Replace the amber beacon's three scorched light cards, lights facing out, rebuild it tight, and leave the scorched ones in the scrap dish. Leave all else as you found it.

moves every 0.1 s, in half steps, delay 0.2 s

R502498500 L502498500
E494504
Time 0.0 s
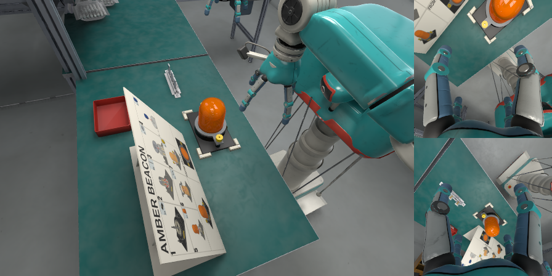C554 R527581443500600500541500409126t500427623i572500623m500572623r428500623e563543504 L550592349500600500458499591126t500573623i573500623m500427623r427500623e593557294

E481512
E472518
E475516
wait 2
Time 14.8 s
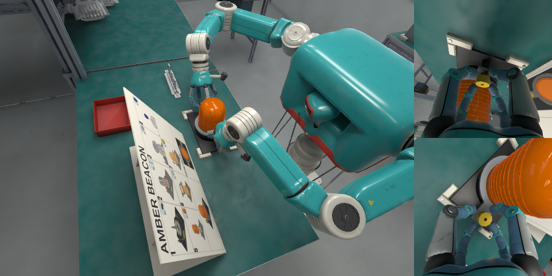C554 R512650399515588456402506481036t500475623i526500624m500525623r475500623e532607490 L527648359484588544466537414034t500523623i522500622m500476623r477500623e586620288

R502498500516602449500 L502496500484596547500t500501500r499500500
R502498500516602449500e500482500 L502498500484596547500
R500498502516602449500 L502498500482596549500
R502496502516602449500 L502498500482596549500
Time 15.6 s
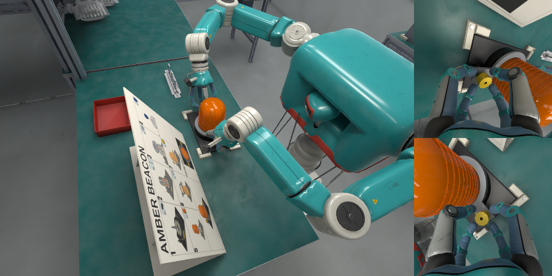C554 R512650399515588455498546589036t500475623i525500623m500525623r475500623e532602490 L527648359484588544408470526035t500524623i524500623m500476623r476500623e586617287

R500498500516602449500 L502498502482596549500
R502498500516600449500 L500496500484596549500
R502496500516602449500 L500496500484596547500
R502496502518602449500 L502496500482596547500
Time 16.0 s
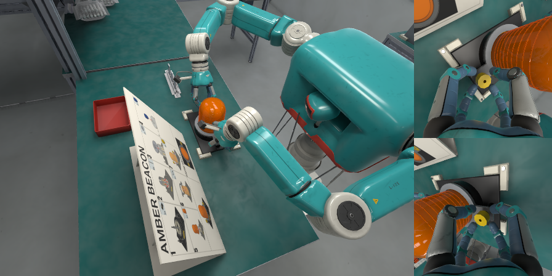C554 R512650399515588455573522565037t500475623i525500623m500525623r475500623e532600490 L526648359484588544463453580036t500524623i524500623m500476623r476500623e586617287

R502498502518600449500e500480500 L502498502482596547500
R500498500516602449500 L502498500484596547500
R500496500516602449500 L502498500484596547500
R502496502516602449500 L502496502482596549500
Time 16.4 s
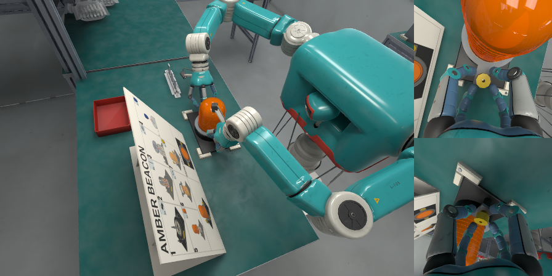C554 R512650399514588455599483497037t500475623i525500623m500525623r475500623e533596490 L527648359484588544539465585036t500524623i524500623m500475623r476500623e586616286

R502498500516602449500 L502498502482596549500
R502498500516602449500 L500498500484596549500
R502498500516600449500 L500496500484596547500
R502496500514590453500 L502496500482594547500
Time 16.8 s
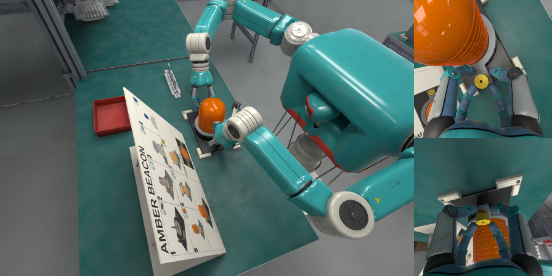C554 R512650399513588455557456431037t500475623i525500623m500525623r475500623e533594490 L527648359483588544592498538036t500524623i524500623m500475623r476500623e586615286

R502496502513572464500 L502496500482594547500
R502496502507546476500 L502498500483586543500e500506502
R502498500504520490500 L502498500487572534500
L502498502491546522500
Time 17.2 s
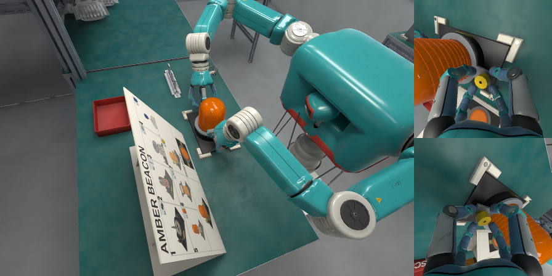C554 R512650399514588455501455411037t500475623i525500623m500525623r475500623e533593490 L527648359483588544590531471036t500524623i524500623m500475623r476500623e586615286

L500496500496520510500
hold
hold
hold
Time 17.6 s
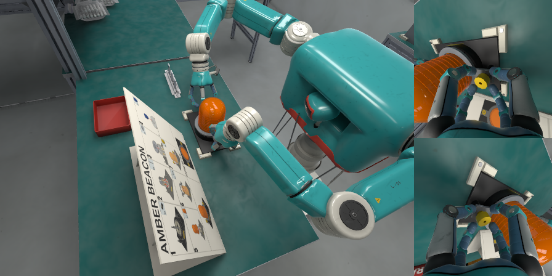C554 R512650399514589456499455411037t500475623i525500623m500525623r475500623e533593489 L526648359484588544579539452036t500524623i524500623m500475623r476500623e586615286

R502498502502496504500t500504500i495500500m500495500r505500500 L502498502498494496500t500495500i495500500m500505500r505500500
R502496502504490508500 L502496502496488492500
R502496500504482510500t500504500i495500500m500495500r506500500 L502496502496482490500t500495500i495500500m500505500
R500496498502474514500t500504501i495500500m500496500 L502496502498476486500t500499499i497500499m500503499r502500499
R500496500501460520500t500501500i497500499m500496499r503500499 L500496502499462480500t500495498i492500497m500508497r507500497
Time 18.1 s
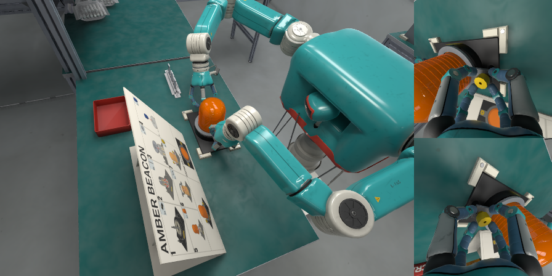C554 R512650400513590458505457410030t500478623i522500623m500522623r479500623e532593488 L527648359485590541583535456028t500520623i521500623m500479623r479500623e585614287

R502496502499444526500t500503498i494500497m500493497r506500497 L500496502501444474500m500508497r507500497
R502498502495424532500 L502496500507422468500r506500498
R502498502491408538500t500504498i493500497m500490496r508500497e500502500 L502496498511406462500
R502496502487400540500i495500499m500491497 L502498498515396459500
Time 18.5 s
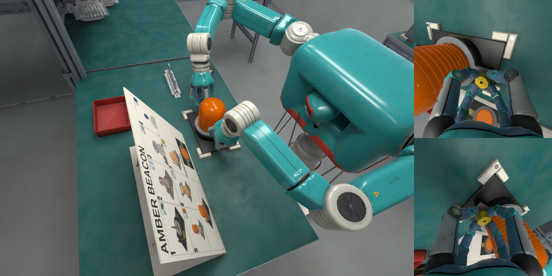C554 R512650399512592462542461418025t500481622i517500622m500520623r482500623e531594487 L526648359486592537597520487021t500517622i518500622m500483622r482500622e584612289

R502496502485398543500t500503500 L502498500515394459500i493500497m500505498
R502498502485396543500 L502498500517394459500
R502498502487396540500m500494498 L502498500517394459500m500504499r503500499
R502498502487398540500m500495498 L502498500517394457500m500503499
